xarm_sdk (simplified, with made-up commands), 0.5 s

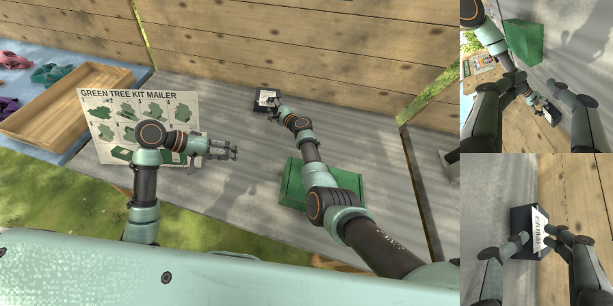R 793 -99 80, 84 46 -30, 34 -2 94, 23, tips 0 -21 145, 12 20 147, -12 19 147. L 428 49 184, 18 -81 -55, 19 58 -79, 30, tips 0 25 145, 12 -23 146, -12 -23 147. Base. Head 7 56. Camera 124 9 660, 55 7 -83, 12 -99 0
right.set_servo_cartesian([792.7, -98.6, 80.1, 107.5, -9.8, 115.4])
right.set_gripper_position(156)
right.move_thumb(0.0, -20.6, 145.3)
right.move_index(11.5, 20.5, 146.9)
right.move_middle(-11.5, 19.0, 146.8)
left.set_servo_cartesian([428.2, 48.9, 183.9, -124.9, 15.0, -178.0])
left.set_gripper_position(202)
left.move_thumb(0.0, 24.5, 145.4)
left.move_index(11.5, -22.6, 146.5)
left.move_middle(-11.5, -22.6, 146.8)
base.move(0.0, 0.0, 0.0)
head.move(6.9, 56.2)

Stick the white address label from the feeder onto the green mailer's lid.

right.set_servo_cartesian([798.3, -95.8, 77.3, 107.6, -9.8, 115.3])
right.set_gripper_position(34)
right.move_thumb(0.0, -12.5, 145.3)
right.move_index(11.5, 9.7, 146.9)
right.move_middle(-11.5, 7.9, 146.9)
left.set_servo_cartesian([428.2, 48.7, 184.0, -125.0, 15.0, -178.1])
left.move_thumb(0.0, 24.5, 145.5)
left.move_index(11.5, -22.2, 146.4)
left.move_middle(-11.5, -22.2, 146.7)
base.move(-0.1, -0.1, 0.0)
head.move(6.8, 56.2)
